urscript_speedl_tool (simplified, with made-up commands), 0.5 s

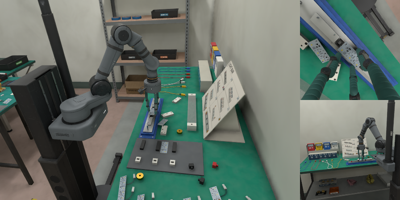R -22 684 1072, -2 100 -1, -99 -2 17, 48. Base. Camera 734, -3 50 87, 100 7 0

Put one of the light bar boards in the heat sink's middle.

speedl(in_tool([0.000, 0.000, -0.001, 0.00, -0.01, 0.00]), a=5)
rq_move(139)
set_base([0.000, 0.000, 0.000])
